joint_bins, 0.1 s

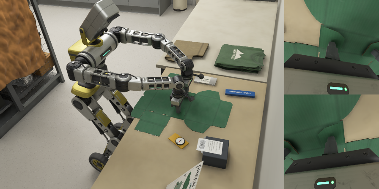R joints 86 -1 -97 32 -86 83 -149, 597 -62 821, 0 0 -100, 3 -100 0, 0. L joints 87 9 -97 45 -87 83 -143, 589 100 828, 0 0 -100, 3 -100 0, 0. Torso joints 333. Base. Camera 1006 -1095 1889, -41 65 -64, 89 45 -10

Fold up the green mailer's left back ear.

128 127 128 126 128 128 127 0 126 127 128 125 128 127 127 0 128 128 128 128
